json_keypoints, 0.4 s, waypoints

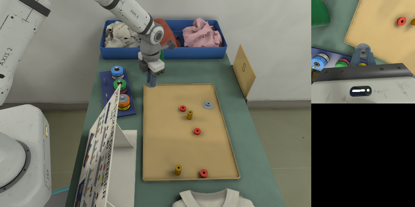R 575 244 94, 1 0 -100, 28 -96 1, 18. Base. Camera 365 -398 720, 22 62 -75, 95 -32 1
{"arm": {"points": [574.1, 244.4, 213.7, 569.9, 262.0, 93.6, 580.3, 225.9, 93.8]}, "base": [0.0, 0.0, 0.000]}

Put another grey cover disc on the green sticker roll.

{"arm": {"points": [491.6, 296.1, 230.0, 485.8, 312.5, 110.0, 496.5, 280.0, 109.9]}, "base": [0.1, 0.0, 0.000]}
